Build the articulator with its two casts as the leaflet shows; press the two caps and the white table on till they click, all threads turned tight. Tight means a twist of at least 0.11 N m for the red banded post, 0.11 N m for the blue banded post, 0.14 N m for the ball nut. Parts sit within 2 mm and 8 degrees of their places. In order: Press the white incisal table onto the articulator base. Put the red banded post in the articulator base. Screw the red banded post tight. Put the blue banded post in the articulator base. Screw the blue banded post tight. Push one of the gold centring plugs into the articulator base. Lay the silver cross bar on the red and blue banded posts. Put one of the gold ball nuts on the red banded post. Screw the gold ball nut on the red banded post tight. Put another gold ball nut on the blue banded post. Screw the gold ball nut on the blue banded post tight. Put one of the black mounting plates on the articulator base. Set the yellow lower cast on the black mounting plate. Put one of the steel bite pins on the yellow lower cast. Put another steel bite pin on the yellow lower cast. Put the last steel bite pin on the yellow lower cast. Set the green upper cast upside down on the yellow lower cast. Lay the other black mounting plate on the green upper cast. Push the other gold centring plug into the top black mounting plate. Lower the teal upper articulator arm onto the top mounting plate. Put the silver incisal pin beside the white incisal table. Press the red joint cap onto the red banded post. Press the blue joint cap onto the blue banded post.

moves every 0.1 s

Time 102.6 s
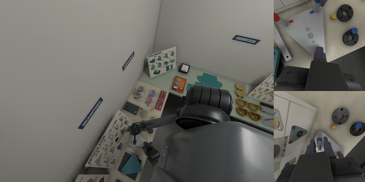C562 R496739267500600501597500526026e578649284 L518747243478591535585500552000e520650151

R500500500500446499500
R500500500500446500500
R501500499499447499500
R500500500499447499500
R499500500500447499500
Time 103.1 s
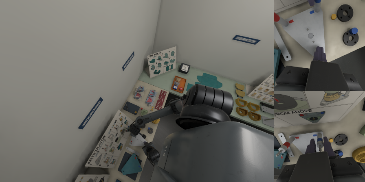C562 R496739267500600501526499597026e570648299 L518747243478591535585500552000e520650151

R500500500500446499500e475494528
R500500500499446500500
R500500501499447499500
R500500499500447499500
R499500499500447500500
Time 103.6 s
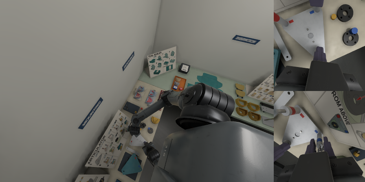C562 R495739266500600501430499571026e555644313 L518747243478591535585500552000e520650151

R501500500500446499500
R501500500500446499500
R500500500500447500500
R500500500500446499500
R500500500500448499500
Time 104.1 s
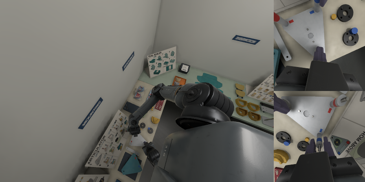C562 R495739266500600501403500475026e541638322 L518747243478591535585500552000e520650151

R500500500500467500500
hold
hold
R500500500499500499473
hold
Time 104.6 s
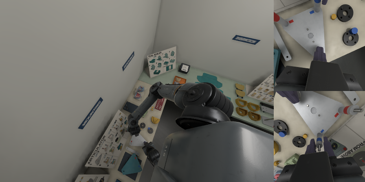C562 R495739267500600500410500456026e537636324 L518747243478591535585500552000e520650151

hold
hold
hold
hold
hold
hold
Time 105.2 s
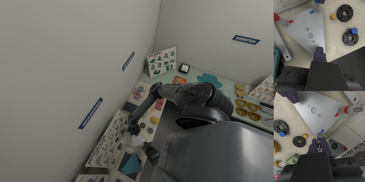C562 R496739267501600500410501457016e537636323 L518747243478591535585500552000e520650151

Re508504497
Re514507495
R500500499500513501500
R500500499500535501500
R499500499500550501500
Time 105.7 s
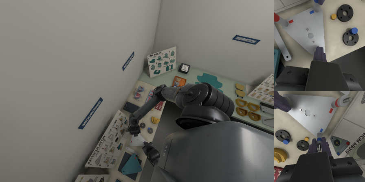C562 R496739267500600500400500490016e544640321 L518747243478591535585500552000e520650151

R499500499500554501500
R499500499500554501500
R499500499500554501500
R499500499500555501500
R499500499500555501500
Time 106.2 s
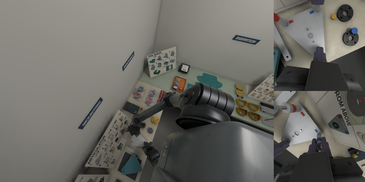C562 R496739267500600501442500581016e559646310 L518747243478591535585500553000e520650151

R499500499500554501500
R499500499500554501500
R499500500500555501500
R499500500500555500500
R499500500500554500500
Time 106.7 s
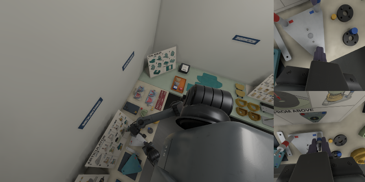C562 R495739267500600501542499591016e571649295 L517747244478591535585500552000e518650152

R499500500500554501500
R499500500500554501500
R499500500499554501500
R499500500499554501500
R499500500499554500500e504500475
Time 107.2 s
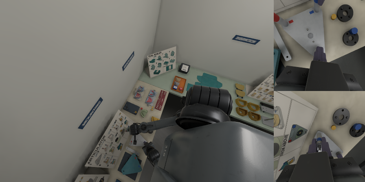C562 R494739267500600501600500509016e577649280 L517747244479591535585500552000e518650152

R500500500500553501500
R500500500500553501500
R500500500499554501500
R500500500500554501500
R500500500500554501500
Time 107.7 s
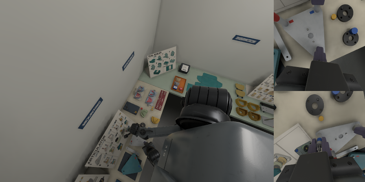C562 R496739267500600500559500420017e578649264 L518747243478591535585500552000e520650151

R499500499500555500500e490497468
R499500499500554500500e488497473
R500500499501554500500e487496473
R501500499500555500500e491497482
R500500499500554500500e496499493
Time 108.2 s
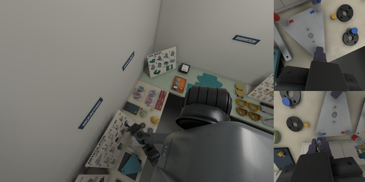C562 R496739267500600501460500408017e572647249 L518747243478591535585500552000e520650151

R501500499500542500500e498500498
R499500499500520500500
R499500499
hold
hold
R499500499500500500511
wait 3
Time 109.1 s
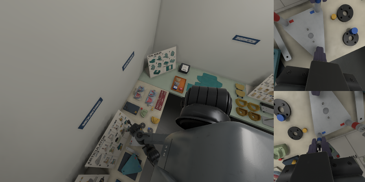C562 R496739267500600500437500423016e572647248 L518747243478591535585500552000e520650151

hold
hold
R500498500 L500502499
R500496500 L500499499
R501490500 L499492497
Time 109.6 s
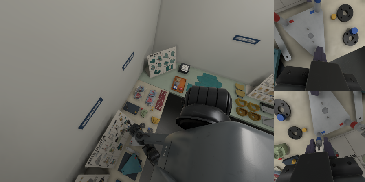C562 R495738267500600501437500423027e572647249 L518747243479591535585500552000e520650151

R500481500e504500503 L498483495
R500473500500499500500e502500504 L494479488500498500500
R501470500500496500500e501503510 L487479479500495500500e492495474
R503474501500490500504e503505520 L482479470500493500500
R505484502500481500500 L479481464500493501500
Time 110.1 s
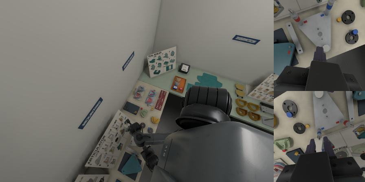C562 R496724267499600500443500418027e574648254 L513736234477591533582500558000e517648139

R508492504500473499500 L478482461501492501500
R510497504500469499500 L477482460501491500500
R509499504500468500500 L476482461500491500500
R510501504500467500500 L476482460500492501500
R510500505500467500500 L477482461500492501500e486481467
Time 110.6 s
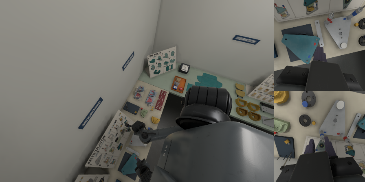C562 R501722269500600501497501400031e582648265 L501725212472591530572500570000e512639118

R510500504499467500500 L477483462500492501500e484480469
R509500504499467500500 L480488467500493501500
R510501504500467500500 L486496474500495500500
R510504505500470500500 L490501485500496500500
R507510504500475500500 L495504494
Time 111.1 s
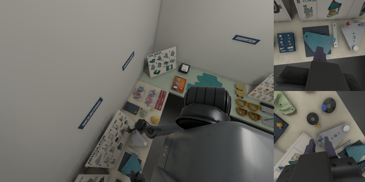C562 R506723272500600500557500418031e591644268 L492720196468591526563500577000e506631106

R505522501500482500500e502497488 L499504498
R503535501500490500500e494500481
R501540500500496500500e487503479
R500539499e485504483
R500530500e488504490
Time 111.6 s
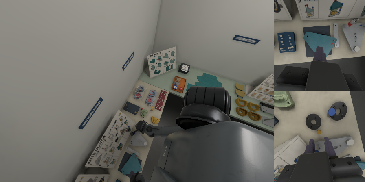C562 R508741272500600500571500430031e586645259 L491721196467591526563500578000e506631106

R500517501e493502496
R500507501e497501499
R500503501e499500499
Re500500499
hold
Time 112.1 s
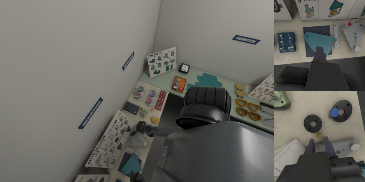C562 R508746272500600500571500429031e584646258 L491722196468591526563500578000e506631106

hold
R500502500
R500504500
R499508499
R499512499
R499512500
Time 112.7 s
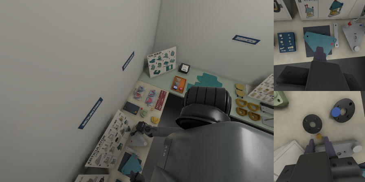C562 R508750272500600500571500429031e582647257 L491721196468591526563500578000e506631106

R500511500
R500508500
R500504500
hold
hold
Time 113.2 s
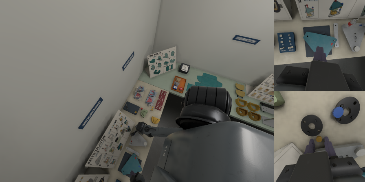C562 R508753272500600500571500429031e580647257 L491721196468591526563500578000e506631106

R500500500500500500468
hold
hold
hold
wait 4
R500498500
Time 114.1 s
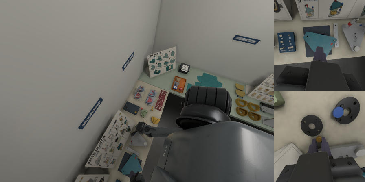C562 R508753272500600500571500429016e580647257 L491721196468591526563500578000e506631106

R500494500500499500500
R500489499500497500500
R500485497500493500500
R500487494500485500500e511499515
R500491491500476500500e510500522
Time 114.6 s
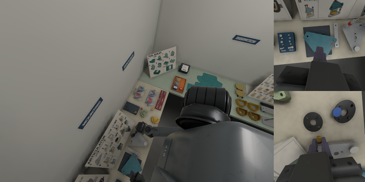C562 R508747270500600500579500439016e584646261 L491721196468591526563500578000e506631106

R500495489500470500500e507501524 L500500500
R499498487499467500500e503501524
R499499487499466500500
R499499487500466500500
R500499486500467500500
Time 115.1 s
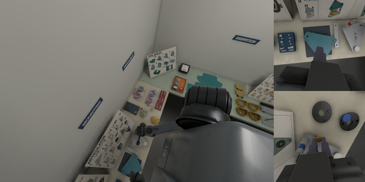C562 R507746263500600501600500497016e586647275 L491722196468591526563500578000e506631106

R499499487499467500500
R499499487499466500500
R500499486500466500500
R500499486500466500500e488502523
R499500487500466500500e486502521
